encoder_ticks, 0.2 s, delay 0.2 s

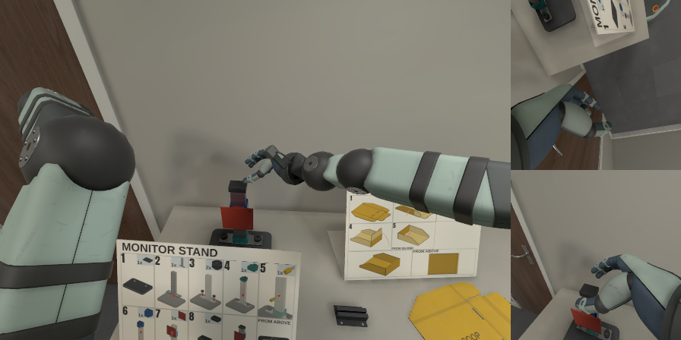R joints 130 15 53 94 10 4 16, 582 99 374, 2 80 -61, 100 3 8, 51, tips 13 8 104, 20 71 106, 5 71 105, -8 34 56. L joints 131 -5 -63 77 -42 -56 -56, 441 512 352, -46 74 -49, -41 31 86, 17, tips 12 -19 105, 13 -60 105, 6 -37 62, -8 -34 55. Torso joints 740. Base. Head 9 36. Camera 142 15 708, 79 12 -59, 15 -99 0
3525,2223,2649,3113,2158,2098,2231,51,13,8,104,20,71,106,5,71,105,-8,34,56,3542,1996,1332,2926,1566,1408,1405,17,12,-19,105,13,-60,105,6,-37,62,-8,-34,55,740,0,0,2048,2149,2461

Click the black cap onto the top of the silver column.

done
